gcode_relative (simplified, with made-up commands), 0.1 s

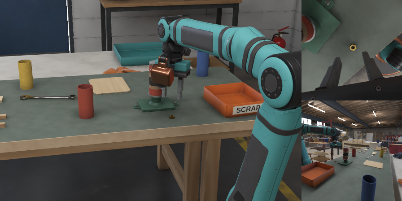R 416 156 986, 0 0 -100, -41 -91 0, 44. Camera -1025 277 1537, 93 -3 -37, -3 -100 1

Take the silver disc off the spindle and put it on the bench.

G91 G1 X4.9 Y3.2 Z20.7 A0.0 B0.0 C-1.7 S67.7
